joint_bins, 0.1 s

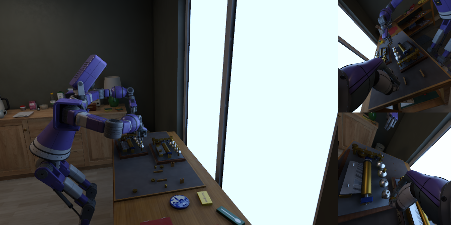R joints 109 46 -94 111 76 -46 9, 489 -48 130, 1 1 -100, 51 86 1, 3, tips 15 33 124, 16 57 126, 6 45 62, -10 43 55. L joints 121 73 -95 68 128 -86 -87, 473 432 205, 0 0 -100, -17 99 0, 0, tips 15 -41 124, 23 -50 125, 6 -50 125, -10 -41 61. Torso joints 417. Base. Camera 317 -1503 748, 25 93 -27, 97 -26 0

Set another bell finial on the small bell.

130 114 126 129 106 116 168 0 128 128 128 128 128 128 128 128 128 128 128 128 129 128 128 128 128 127 128 0 128 128 128 128 128 128 128 128 128 128 128 128 127 128 128 128
